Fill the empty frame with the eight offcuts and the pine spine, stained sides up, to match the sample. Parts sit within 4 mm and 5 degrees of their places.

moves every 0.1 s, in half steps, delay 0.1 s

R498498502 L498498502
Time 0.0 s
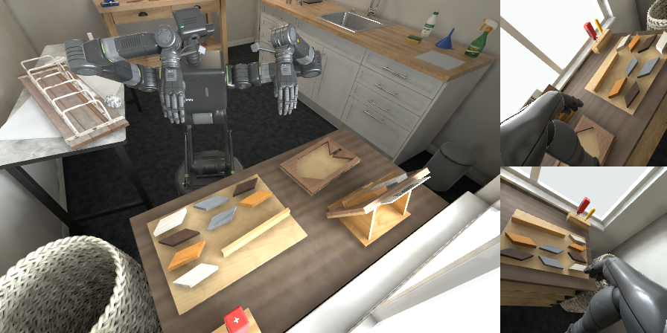C547 R443620430500600500511500401096t515488623i521606624m504606625r487607622l472604602e362587455 L531621447500600500489500599096t515512623i521394624m504394625r487393622l472396602e573616519

B503497501
B510491505
B521481511
B531472516
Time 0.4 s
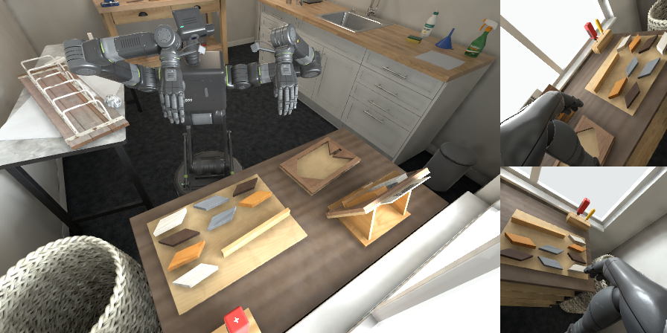C547 R443619429499600500512500401096t515488623i521606624m504606625r487607622l472604602e361587453 L530621446499600500488500599096t515512623i521394624m504394625r487393622l472396602e571616518

B540465520
B545460523
B548458524
B547459524
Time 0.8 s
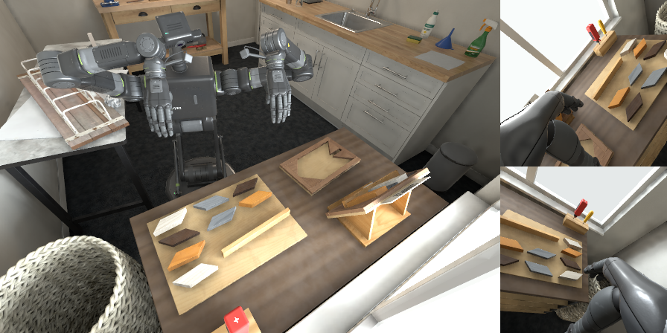C547 R435620409500600500518500402096t515488623i521606624m504606625r487607622l472604602e354587432 L522621432500600500482500598096t515512623i521394624m504394625r487393622l472396602e561615508

B545461523
B539465521
B531472516
B522480511
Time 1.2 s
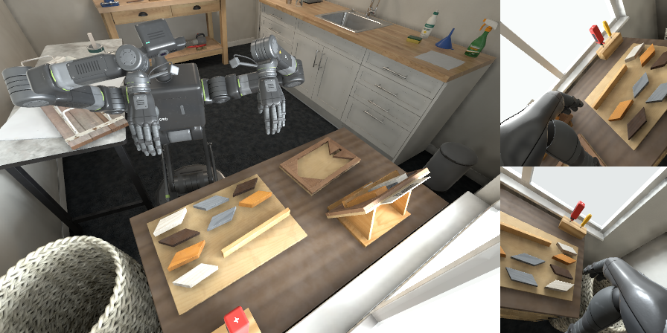C547 R431620390500600501524501403096t515488623i521606624m504606625r487607622l472604602e348587406 L515621418500600501476499597096t515512623i521394624m504394625r487393622l472396602e549616497

B511490505
hold
hold
hold
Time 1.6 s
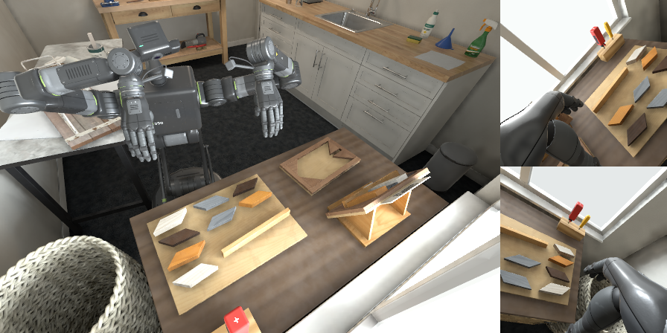C547 R429620386500600500526500403096t515488623i521606624m504606625r487607622l472604602e346587398 L514621415500600500474500597096t515512623i521394624m504394625r487393622l472396602e545616493

hold
hold
hold
hold
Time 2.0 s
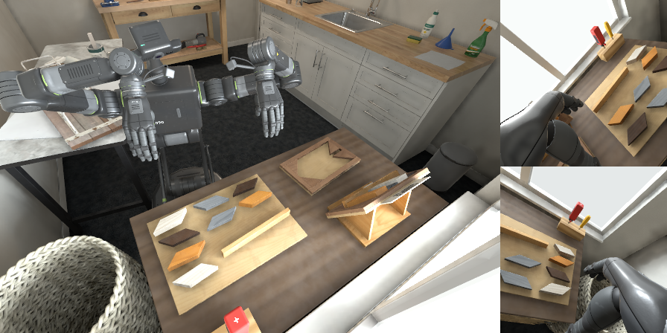C547 R430620386500600500526500403096t515488623i521606624m504606625r487607622l472604602e346587398 L514621414500600500474499597096t515512623i521394624m504394625r487393622l472396602e545616492

hold
R498498502
Lr500504501
L496498500i501500500m501500500r500524499l501512505
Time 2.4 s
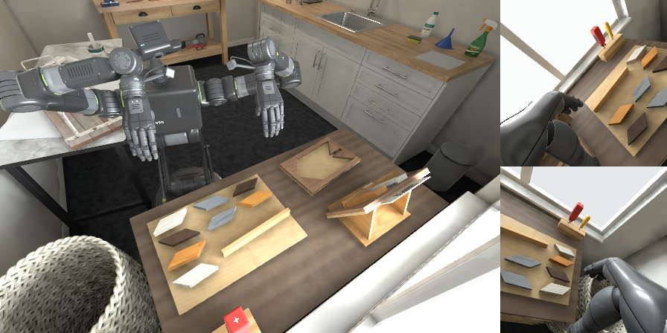C547 R430620386500600500526500403096t515488623i521606624m504606625r487607622l472604602e346587398 L514621415500600500474500597096t515512623i521394624m504394625r487393622l472396602e545616493

Li502500500m502500500r501557481l504543504
Li502500500r502559455l507562480
Lr503537450l505549456
Lr501510468l502521458
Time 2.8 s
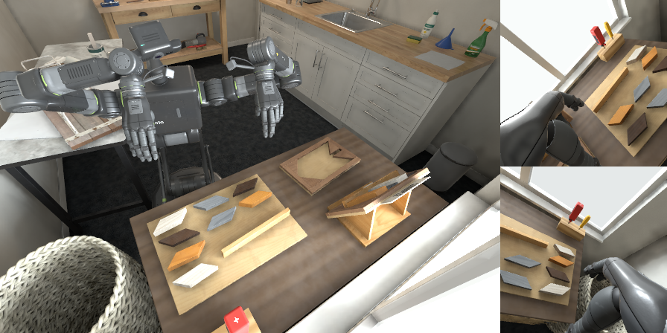C547 R430620386500600500526500403096t515488623i521606624m504606625r487607622l472604602e346587398 L514621415500600500474500597096t515512623i523395624m506394625r489457590l478453595e545616492

Lr501501489l500501477
Ll501500495
R490498504 L494500498t500497501i500507501m500504500r500499496l501499497
R470498505 L482510491t500491501i500512501m500509500
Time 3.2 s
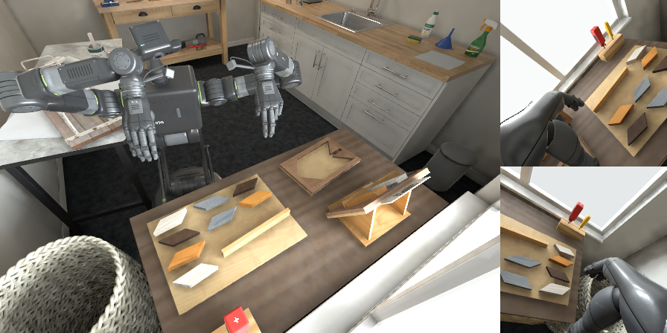C547 R430620386500600500526500403096t515488623i521606624m504606625r487607622l472604602e346587398 L514621415500600500474500597096t515512623i523395624m506394625r490461570l479462562e545616492

R442498507 L467522480t500488501i501514500m500512500
R413498510 L449536470500496500500t500489500i501512500m500512500l500500499
R397498513 L436546459500492500500t500489500i500511500m500512500
R391498513 L426558452500490500500t500489500i500506500m500511500
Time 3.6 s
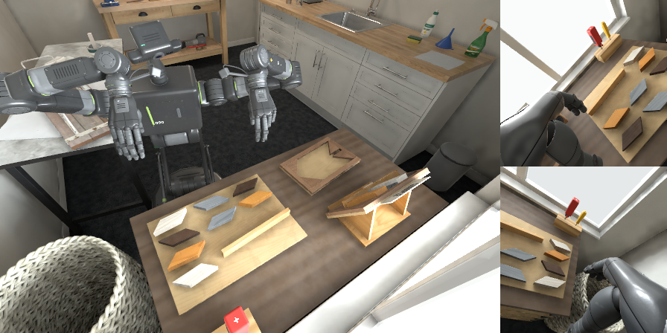C547 R417620387500600500526500403096t515488623i521606624m504606625r487607622l472604602e337589399 L507627410499600500473499596073t515499624i524412625m506408625r490459566l479461560e545615489

R391498513e402530531 L420564448500490500500t500493500i500504500m500505500e485470437
R389498515e402534537 L419568446500490500500t500495500m500504500
R389496515e404540541 L419564446498490500500t500496500i500503500
R389496515e408548544 L417566446498490500500t499500500i500501500m500501500
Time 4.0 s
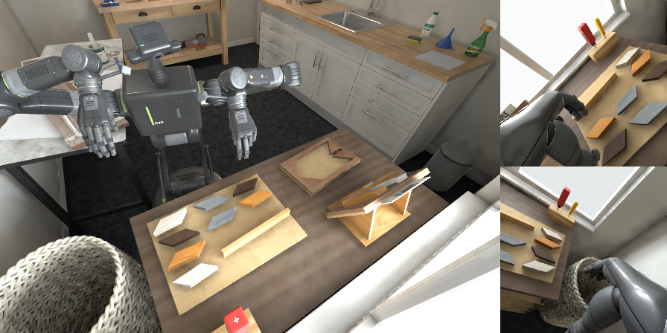C547 R396620390500600500526500403096t515488623i521606624m504606625r487607622l472604602e317595405 L492640399500600501466499594057t515490624i524418625m506417625r490459566l479461560e541609477

R389498513e413552550 L417566446498490500500t500499500m501501500
R391498513 L419566446500490500500t500501500i500499500
R393498513 L422568446500488500500
R399498515 L430578453498488500500
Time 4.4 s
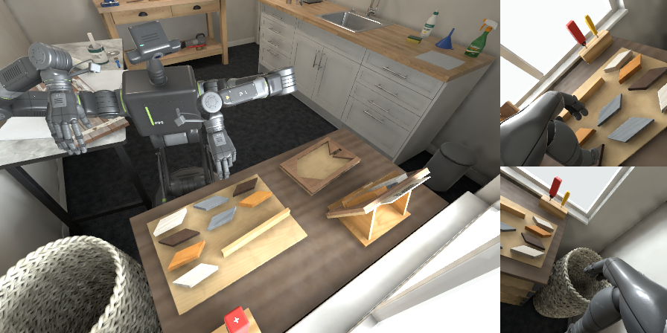C547 R371620392500600500526500403096t515488623i521606624m504606625r487607622l472604602e295609417 L473656386500600501458499591056t515489624i524418625m507418625r490459566l479461560e530604452

R409498514 L442586463498490500500
R431498511 L463592476498490500500e463528436
R454496508 L481592487498492500500
R480498505 L496582496498492500500
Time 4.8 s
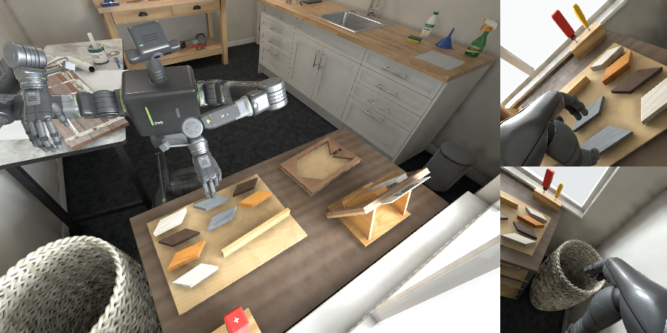C547 R357620394500600500526500403096t515488623i521606624m504606625r487607622l472604602e288617424 L465672380501600500452500588056t515489624i524418625m507418625r490459566l479461560e523608440

L500568502500494502500
L502546504
L502530504
L500514502
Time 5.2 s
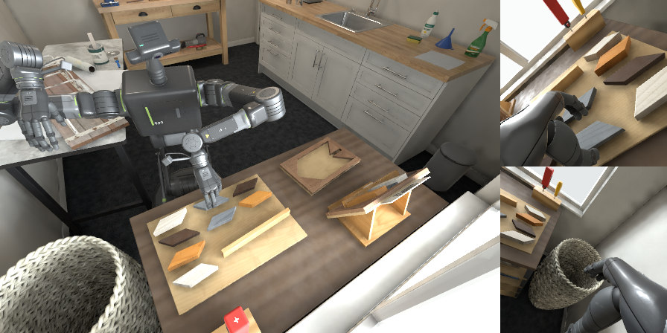C547 R355620394500600500526500403096t515488623i521606624m504606625r487607622l472604602e287619426 L464685380500600500450499586056t515489624i524418625m507418625r490459566l479461560e522616435

hold
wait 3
R502496504
L504496504
R504494506
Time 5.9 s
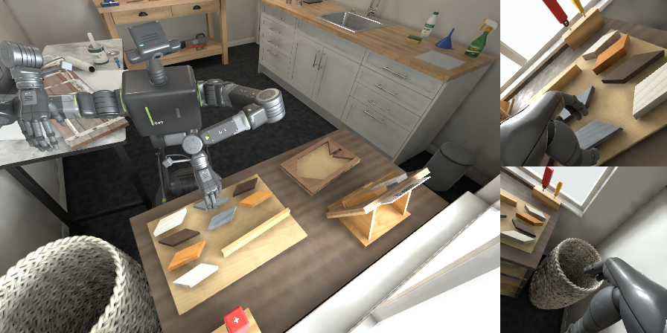C547 R355620394500600500526500403096t515488623i521606624m504606625r487607622l472604602e287619426 L464686380500600500450500586056t515489624i524418625m507418625r490459566l479461560e521616434

hold
hold
hold
R500498502 L502498502t500498500i500501500m500501500
L504502502t500494500i500503500m499503500r500500499l500500499
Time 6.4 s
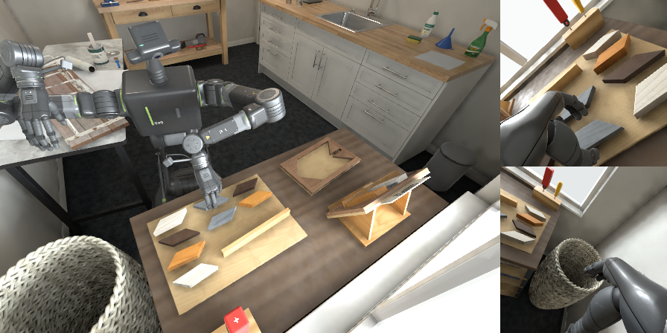C547 R355620394500600500526500403096t515488623i521606624m504606625r487607622l472604602e287618426 L465685380500600500450500586056t515489624i524418625m507418625r490459566l479461560e522616435

L504506502t500499500i500501500m500501500r500501500l501500500
L504510502
L502510502t500502500r500500501e498500498
L502510502
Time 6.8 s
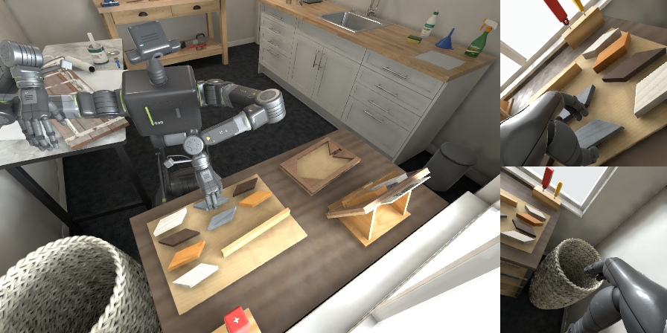C547 R355620394500600500526500403096t515488623i521606624m504606625r487607622l472604602e287618426 L465687380500600500450500586053t515487624i524419625m507419625r490460566l479461560e522617435

L500508502
L500510502
L502510502
L502510502
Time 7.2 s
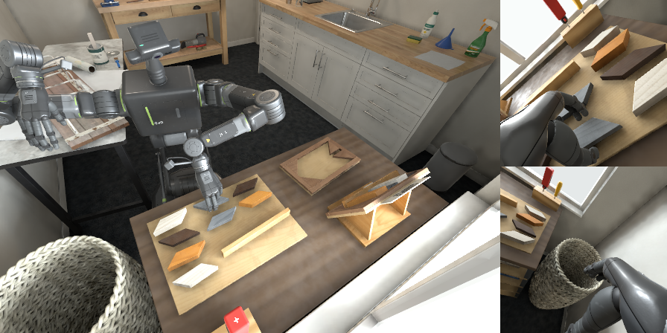C547 R355620394500600500526500403096t515488623i521606624m504606625r487607622l472604602e287618426 L465690380500600500450500587053t515488624i524419625m507419625r490460567l479461560e522618434

L502510502
L502510502
L502510502
L502510502
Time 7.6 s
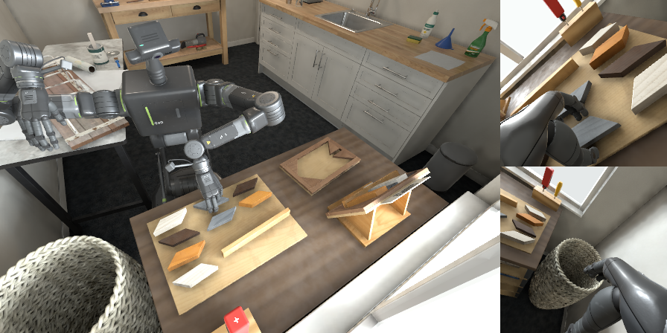C547 R355620394500600500526500403096t515488623i521606624m504606625r487607622l472604602e287618426 L465692380500600500450500587053t515488624i524419625m507419625r490460567l479461560e522619434

L500510502
L500510502
L502498502500500500500t500499500
Lm500499500
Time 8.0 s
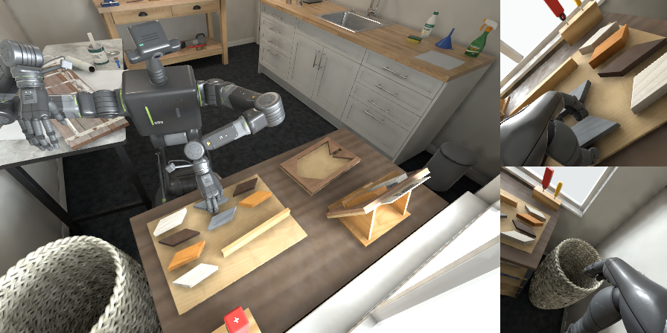C547 R355620395500600500526500403096t515488623i521606624m504606625r487607622l472604602e287618426 L465692380500600500450500586053t514488624i524419625m506420625r490460567l479461560e522620433

hold
L500498502
hold
Lt501500500
Lt501495500i500505500m500505500
L500496504t500489500i500511500m500510500
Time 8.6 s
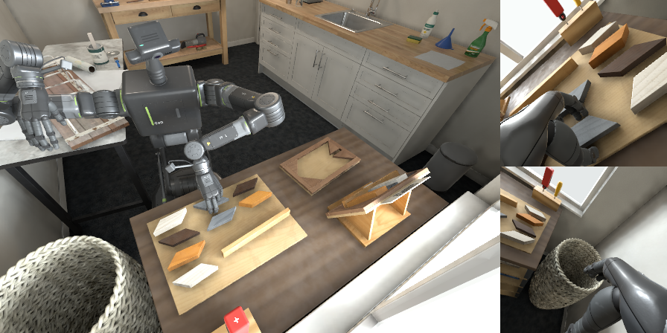C547 R355620394500600500526500403096t515488623i521606624m504606625r487607622l472604602e287618426 L465692380500600500450500586051t515486624i524420625m506420625r490460567l479461560e522620433

L500494504t500488500i500512500m500512500
Lt500497500i500501500m500501500r500500499
L502496502t501492498i499503499m500503499r500500498l500500498
Lt501485496i499506498m500505498r500500497l500500497
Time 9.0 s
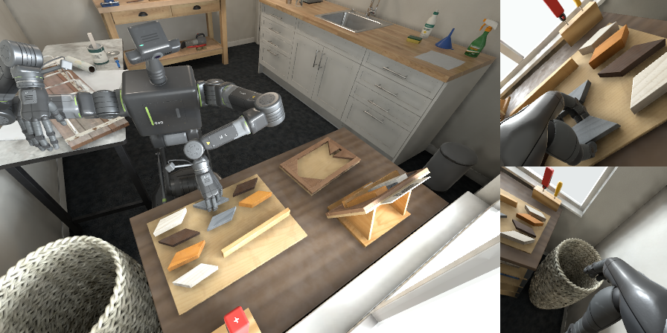C547 R355620394500600500526500403096t515488623i521606624m504606625r487607622l472604602e287618426 L465692381500600500450500586037t515479625i524427625m507427625r490460566l479461560e522620433

Lt501485496i499508498m499507498r500500497
Lt501485497i499510499m499509498r500500497l501500497
Lr500500497
Li499509498m500508498r500500497l501499498
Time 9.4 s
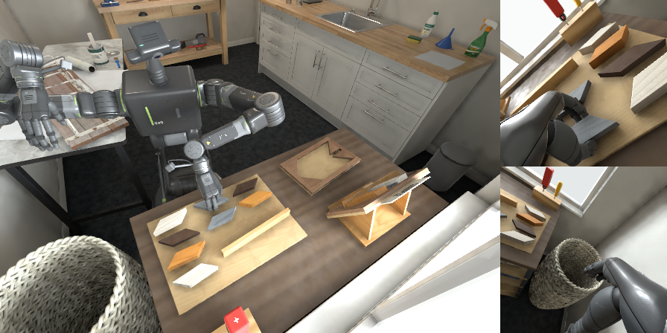C547 R355620394500600500526500403096t515488623i521606624m504606625r487607622l472604602e287618426 L465692381500600500450500586033t515477624i523428625m506428625r490460562l479461556e522620433

L502492502r500500497l500500498
L502476502
L504456504500498500500t501484496r500499497l500500498
L512438507500494500500
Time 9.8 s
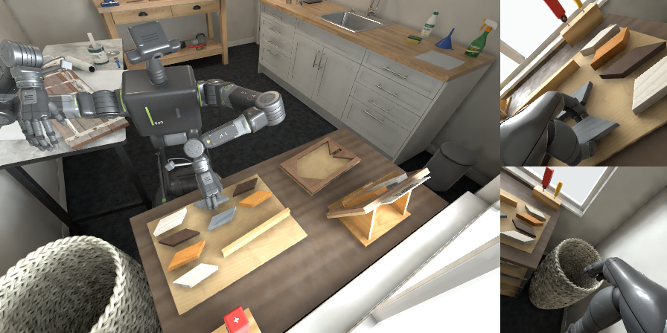C547 R355620394500600500526500403096t515488623i521606624m504606625r487607622l472604602e287618426 L465689381500600500450500586033t515477624i523429625m506429625r490460559l479461554e522619434

L531432512500490500500e515464531
L563436519500484500500r499499499l500499499e534468552
L589452528500480500500e547484568
L606472535500478500500e556502579
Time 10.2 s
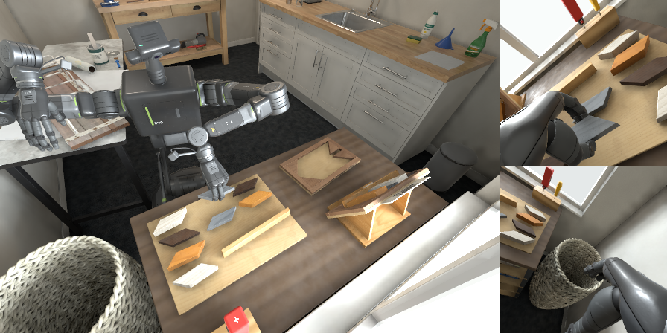C547 R355620394500600500526500403096t515488623i521606624m504606625r487607622l472604602e287618426 L473677383500600500442500582033t515477624i523429625m506429625r490459557l479460552e526613440

L610486537500476500500r500499499l500499499e556510583
L612492539500476500500e552516587
L610494543500478498500e548524588
L608496545500478498500e542524590
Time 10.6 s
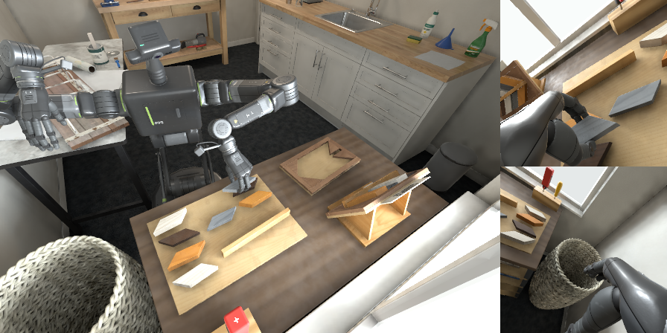C547 R355620394500600500526500403096t515488623i521606624m504606625r487607622l472604602e287618426 L498674391500600500429500570033t515477624i523429625m506429625r490458556l478458551e539615462

L606496547500478500500
L606496551500476500500
L606498553500476498500
L603498555500478498500
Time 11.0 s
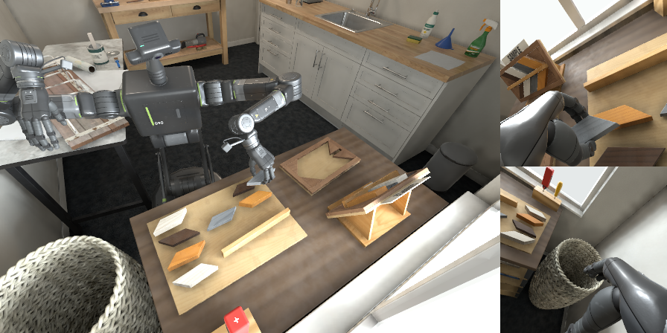C547 R356620394500600500526500403096t515488623i521606624m504606625r487607622l472604602e287619425 L517674400500600500420500560033t515477624i523429625m506429625r490458556l478458551e545620476

L601498559500478498500
L599498561500478500500
L599498563500476500500
L599498567500476500500
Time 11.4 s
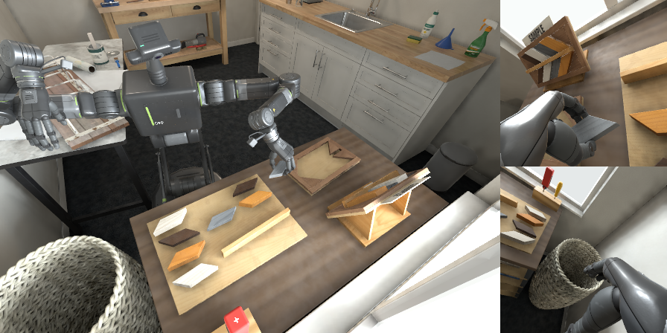C547 R356620394500600500526500403096t515488623i521606624m504606625r487607622l472604602e287619426 L537674411500600500412500547033t515477624i523429625m506429625r490458556l478458551e547629494

L595500569500476498500
L593504569500478498500
L591506572502478498500
L589506574502478500500e479538559
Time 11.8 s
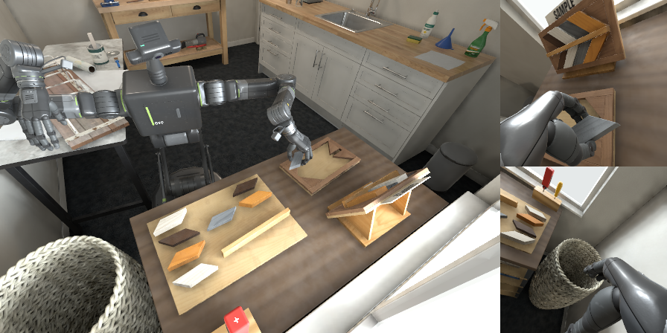C547 R356620395500600500526500403096t515488623i521606624m504606625r487607622l472604602e287619426 L556675425500600500405500532033t515477624i523429625m506429625r490458556l478458551e546637509

L581510570500478500500e482538551
L571518561500480498500e482536543
L556530549500484498500
L537538530500488498500
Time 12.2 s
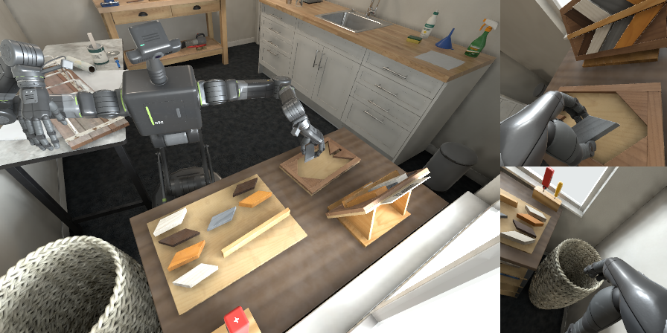C547 R356619395500600500526500403096t515488623i521606624m504606625r487607622l472604602e287618426 L572678438500600500402500518033t515477624i523429625m506429625r490458556l478458551e542645520

L517542515500492500500
L506534506
L500520502
L498508500
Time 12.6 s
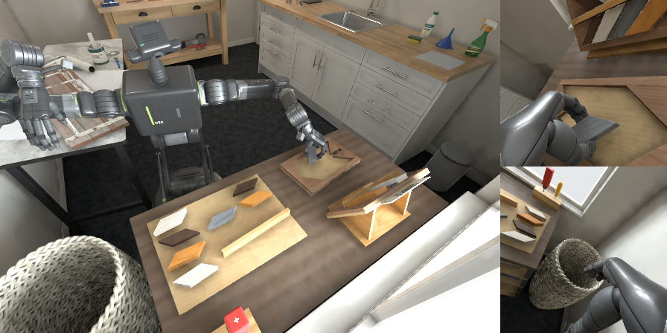C547 R356620395500600500526500403096t515488623i521606624m504606625r487607622l472604602e287618426 L576685441500600500401500514033t515477624i523429625m506429625r490458556l478458551e540647523

hold
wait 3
L498498498
L496498498
L496498498
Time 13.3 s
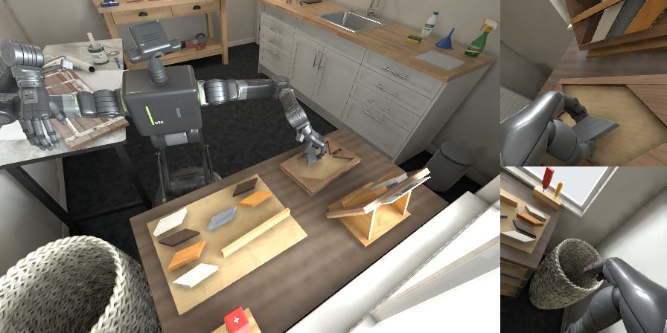C547 R356620395500600500526500403096t515488623i521606624m504606625r487607622l472604602e287618426 L575686441500600500401500514033t515477624i523429625m506429625r490458556l478458551e540647523

hold
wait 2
L500502500502498498500
L500506498504498498500
L498510498504498498500
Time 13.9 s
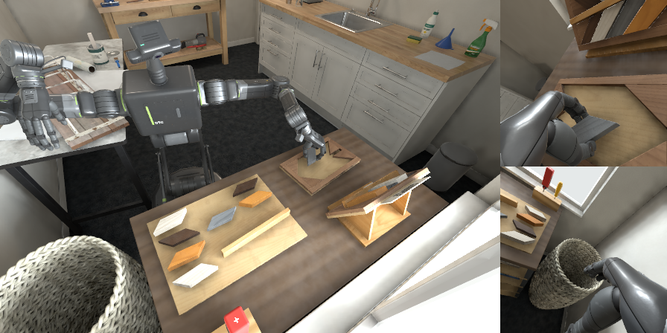C547 R356619395500600500526500403096t515488623i521606624m504606625r487607622l472604602e287618426 L575686441501600500401500513033t515477624i523429625m506429625r490458556l478458551e541647523

L498510498504500498500
L498510500
L500510500
L500510500
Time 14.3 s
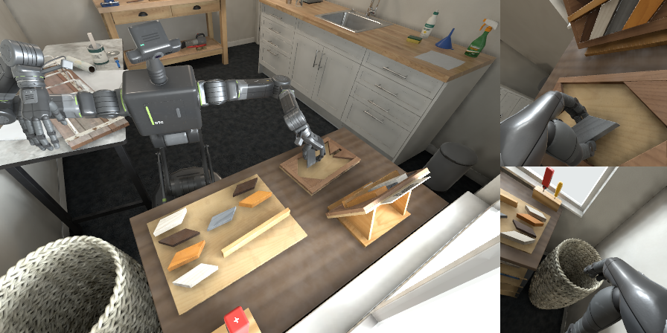C547 R356620395500600500526500403096t515488623i521606624m504606625r487607622l472604602e287618426 L575689441502600503401501513033t515477624i523429625m506429625r490458556l478458551e541646522

L500510502
L500510502
L500508504
L500502504
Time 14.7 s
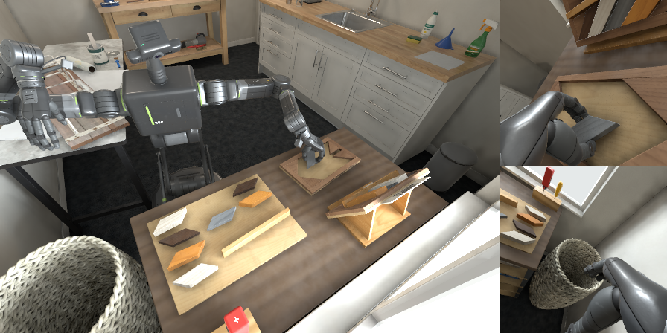C547 R356620395500600500526500403096t515488623i521606624m504606625r487607622l472604602e287618426 L575691441502600503401501513033t515477624i523429625m506429625r490458556l478458551e541646522

L498500504
L498500502
hold
hold
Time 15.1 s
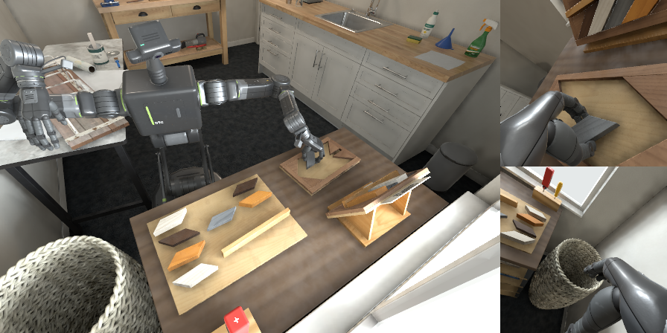C547 R356620395500600500526500403096t515488623i521606624m504606625r487607622l472604602e287618426 L575692442502600503401501513033t515477624i523429625m506429625r490458556l478458551e541646523

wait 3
L500500502
hold
hold
L498498504t500486497i500507499r500499500
Lt500494499i500503500m500503499
Lt500501500i499500500m499500500r500501500
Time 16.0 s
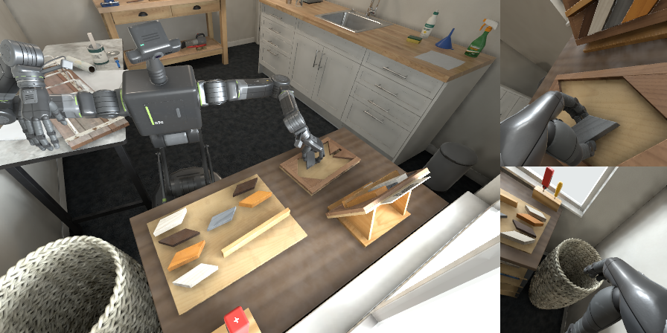C547 R356620395500600500526500403096t515488623i521606624m504606625r487607622l472604602e287618426 L575692442502600503401501513033t515477624i524429625m506429625r490458556l478458551e541646523

L500496504i499499500m500499500r500501500
L500482504t500502500i500499500m500499500
L498462500t500502500i500498500m500498500
L488440491500506500500t500504500i500496500m500496500
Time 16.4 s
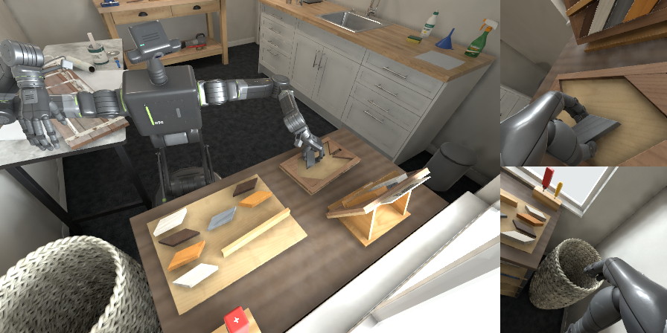C547 R356620395500600500526500403096t515488623i521606624m504606625r487607622l472604602e287618426 L575691443501600503401501513037t515479624i523427625m506427625r490458556l478459551e540646524

L477430481500512500500t500509500i500491500m500492500r500500503l500500503
L454438464500518500500i500493500m500493500r500501503l500501503
L433454445500520500500r500501507l501502506
L417476432500522502500l500501504
